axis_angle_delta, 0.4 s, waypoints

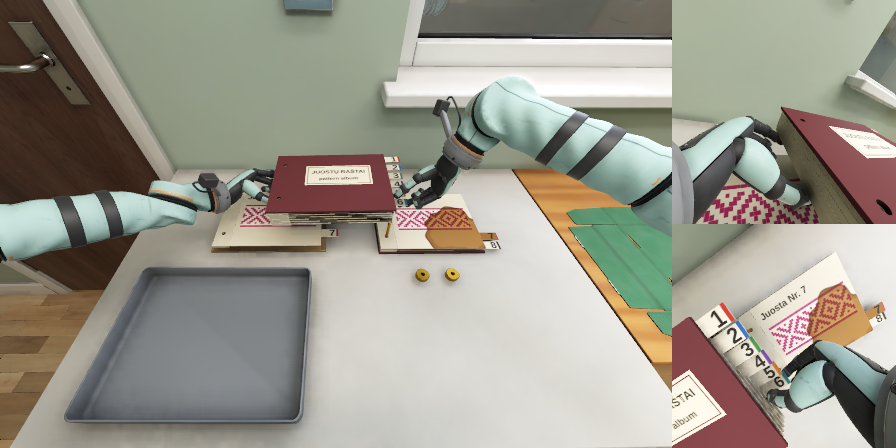R 603 -143 108, -14 87 -46, 4 -46 -88, 6, tips 13 26 104, 13 53 106, 5 37 62. L 663 96 78, -2 -92 -38, -100 1 3, 47, tips 13 2 104, 12 -79 105, 5 -37 62. Base. Head -2 31. Camera 248 -3 456, 64 -3 -76, -3 -100 1

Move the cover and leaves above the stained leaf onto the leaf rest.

right position: 0.1 7.4 -0.2; rotation: -0.06 -0.02 1.00 2.9; gripper: 0.4; thumb: 0.0 0.0 0.0; index: 0.0 -0.4 -0.1; middle: 0.0 0.0 0.0
left position: 0.0 7.4 -0.3; rotation: 1.00 0.07 0.01 1.2; gripper: 4.7; thumb: 0.2 0.0 0.0; index: 0.1 -0.2 0.0; middle: 0.0 0.0 0.0
base: 0.0 -0.1 0.0
